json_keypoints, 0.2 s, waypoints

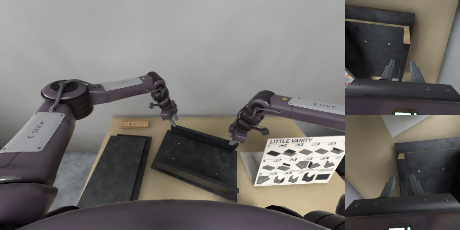R 436 -329 925, 0 0 -100, -94 34 0, 36. L 542 -19 950, -14 -38 -91, 95 -32 -1, 36. Base. Head 0 50. Camera 134 -3 1501, 64 0 -77, 0 -100 0
{"right": {"points": [435.8, -329.3, 1044.9, 462.1, -338.8, 924.8, 409.5, -319.6, 924.9]}, "left": {"points": [558.4, 27.1, 1059.3, 568.6, -28.0, 949.5, 515.6, -9.9, 949.8]}, "base": [0.0, 0.0, 0.000], "head": [-0.002, 0.871]}

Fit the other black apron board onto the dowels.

{"right": {"points": [435.5, -329.0, 1044.8, 462.0, -338.5, 924.8, 409.5, -319.2, 924.7]}, "left": {"points": [559.9, 8.3, 1042.6, 569.0, -48.7, 933.7, 516.3, -29.7, 933.8]}}
